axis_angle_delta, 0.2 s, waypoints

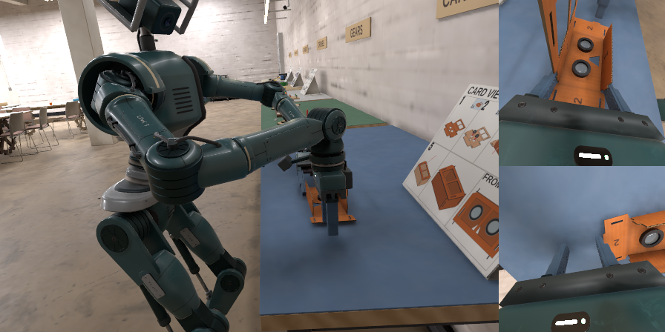R 489 -256 30, 1 -2 -100, -12 99 -2, 51. L 477 -32 16, 12 -81 -58, -99 -14 0, 81. Base. Camera 460 -893 357, -19 94 -29, 98 17 -9

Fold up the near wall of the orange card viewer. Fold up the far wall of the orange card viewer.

right position: 0.0 0.0 -0.2; rotation: -0.85 -0.34 -0.40 0.2
left position: 0.0 0.0 -0.1; rotation: 0.97 0.09 0.24 0.1; gripper: 7.7
base: 0.0 0.0 0.0
